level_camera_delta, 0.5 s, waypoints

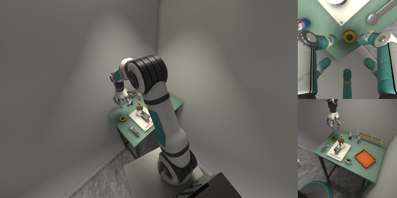R -201 656 561, 0 100 0, -78 0 -62, 70, tips 0 -43 147, 41 -13 147, 25 35 147, -25 35 147, -41 -14 147. Base. Head -26 47. Camera 887, 0 74 68, 100 0 0

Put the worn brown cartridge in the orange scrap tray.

R605501533500531501501t500500500i501499500m500500500r500500500l500500500 B500500500
